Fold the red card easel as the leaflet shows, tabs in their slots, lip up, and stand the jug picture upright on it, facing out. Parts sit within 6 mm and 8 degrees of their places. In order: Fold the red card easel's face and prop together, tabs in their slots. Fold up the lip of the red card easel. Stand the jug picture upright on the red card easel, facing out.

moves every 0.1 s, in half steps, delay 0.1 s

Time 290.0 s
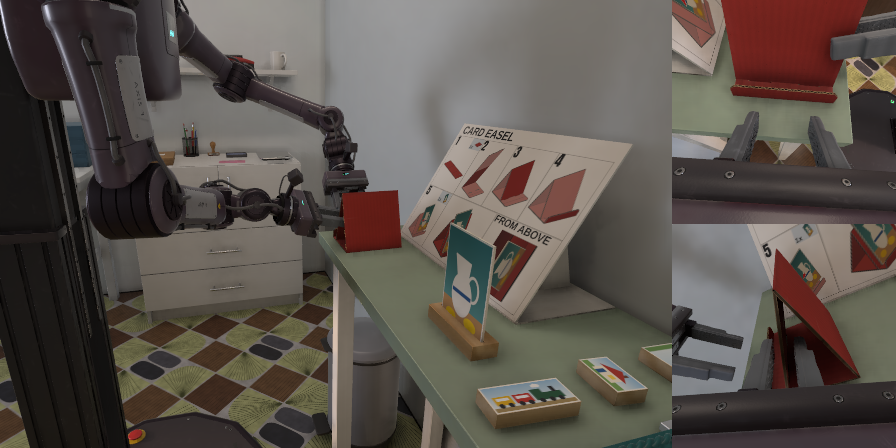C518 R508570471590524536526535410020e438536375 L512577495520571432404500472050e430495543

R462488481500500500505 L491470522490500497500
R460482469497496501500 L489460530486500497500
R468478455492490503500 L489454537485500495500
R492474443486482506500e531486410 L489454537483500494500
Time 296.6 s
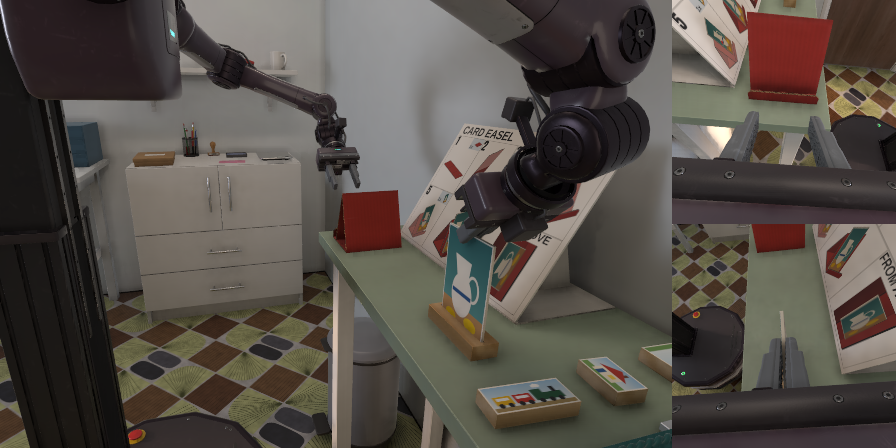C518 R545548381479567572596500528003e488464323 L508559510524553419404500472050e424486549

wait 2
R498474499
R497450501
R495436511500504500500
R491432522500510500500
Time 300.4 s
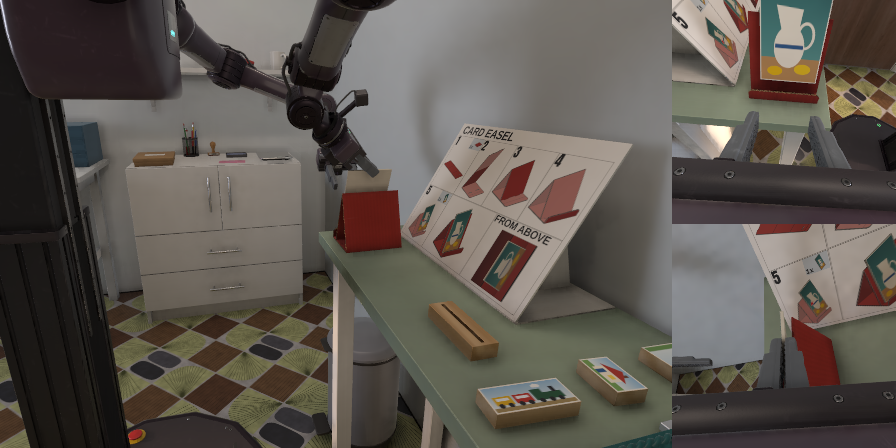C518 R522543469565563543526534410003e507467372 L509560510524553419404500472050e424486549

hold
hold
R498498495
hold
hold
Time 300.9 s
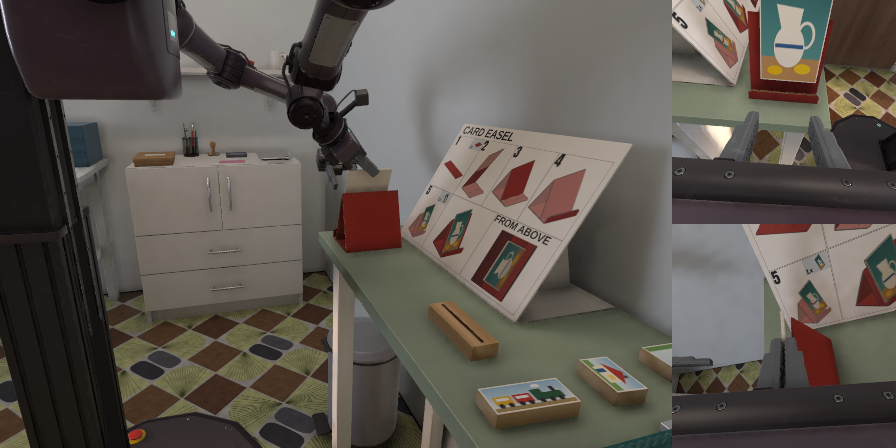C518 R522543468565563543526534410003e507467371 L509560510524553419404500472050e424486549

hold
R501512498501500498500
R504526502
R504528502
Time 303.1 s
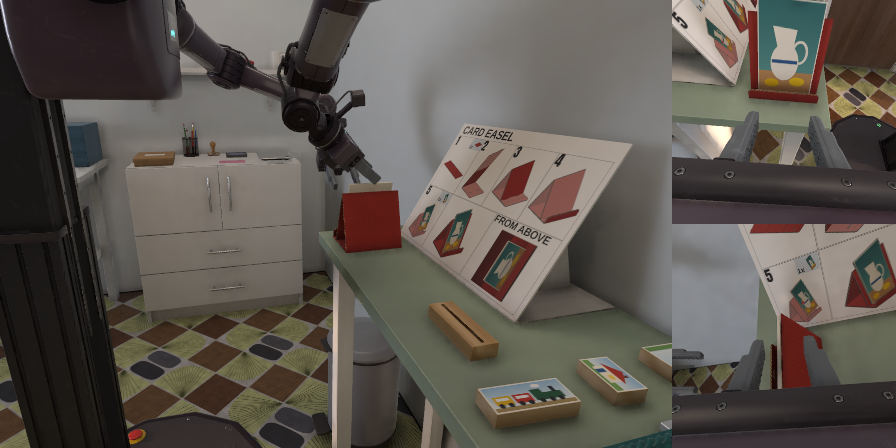C518 R521542463565563543531530410046e507464367 L509560510524553419404500472050e424486549

R493480441474480489500e497454470
R493482441474480489510
R493482445478482491500
R495486455481486493500
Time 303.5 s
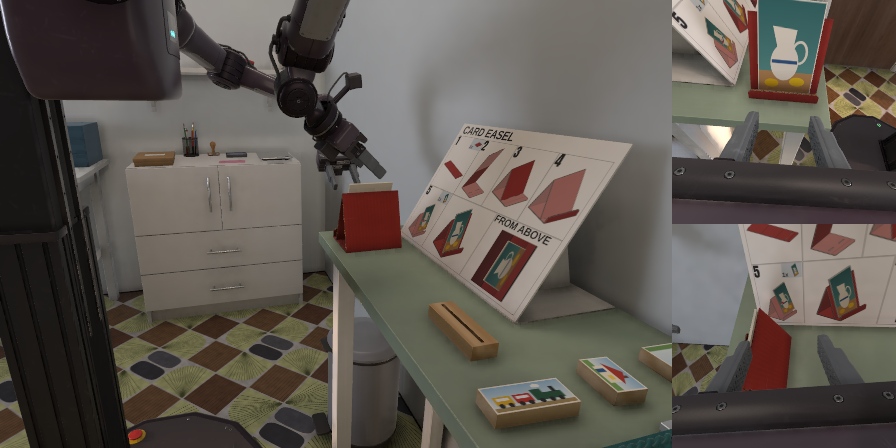C518 R519538450564566540546509412070e506455359 L509560510524553419404500472050e424486549

R495492473488492497500
hold
hold
hold
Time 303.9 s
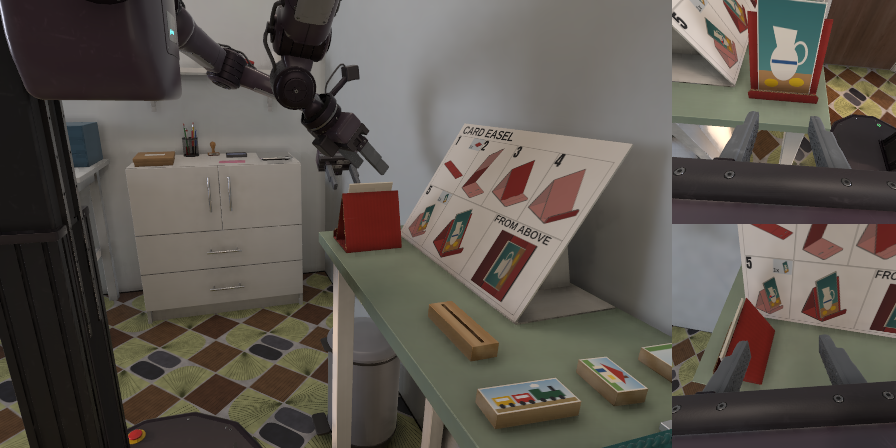C518 R519536444563567539552500415070e505452355 L508560510524553419404500472050e424486549

hold
hold
hold
hold
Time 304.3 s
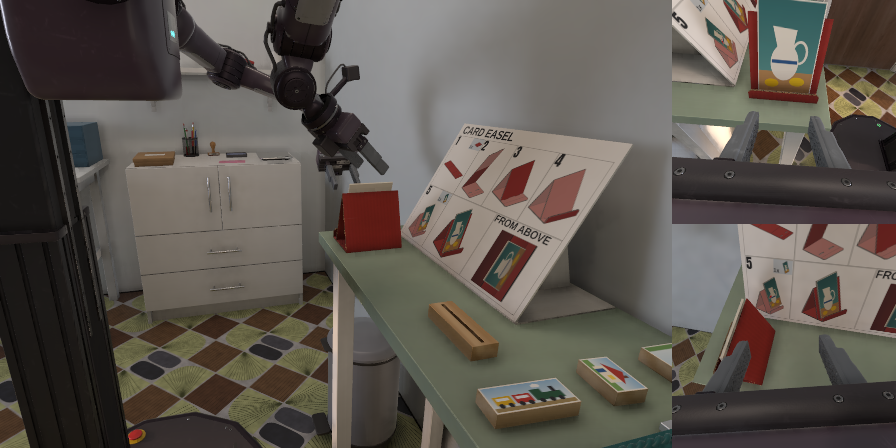C518 R519536444563567538552500415070e505452355 L509560510524553419404500472050e424486549

hold
hold
hold
hold
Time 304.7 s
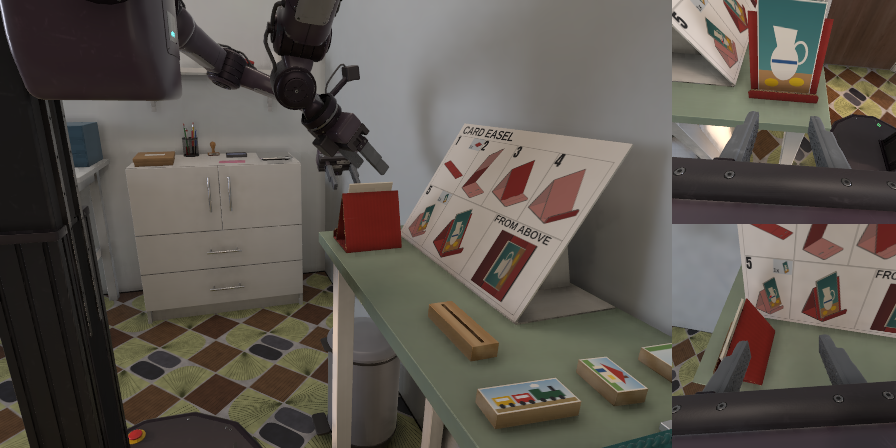C518 R519536444563567538552500414070e505452355 L509560510524553419404500472050e424486549

hold
hold
hold
R499498497
done
